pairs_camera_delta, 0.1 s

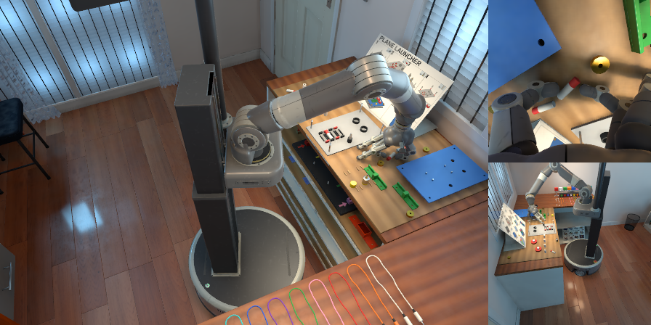R 606 -22 1489, 6 65 76, -98 -10 16, 34, tips 0 -30 158, 30 125 156, 0 27 160, -30 124 158. Base. Camera 1955, -5 -65 -76

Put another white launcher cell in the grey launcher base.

position x=+0 y=+1 z=+0 rotation rx=-0.1 ry=+0.1 rz=+0.0 grip=-1 thumb thumb_x=+0 thumb_y=+2 thumb_z=+0 index index_x=+0 index_y=-1 index_z=+0 middle middle_x=+0 middle_y=-1 middle_z=+0 ring ring_x=+0 ring_y=+2 ring_z=-2 | base forward=+0 left=+0 turn_left=+0.0
